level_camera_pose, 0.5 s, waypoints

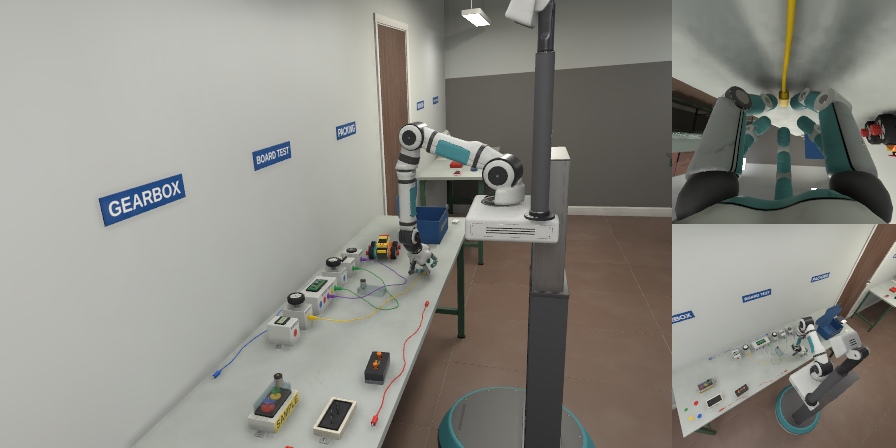R 339 810 2012, 36 76 53, -14 -52 84, 36, tips 0 -26 146, 24 -8 146, 15 21 147, -15 21 146, -25 -8 147. Base. Camera 843, -2 28 96, 100 8 0
R585702753536576553486448584036t500500500i500500500m500500500r500500500l500500500 B500500500

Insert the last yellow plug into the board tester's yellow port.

R585704753536577553485448584035t500500501m499499500
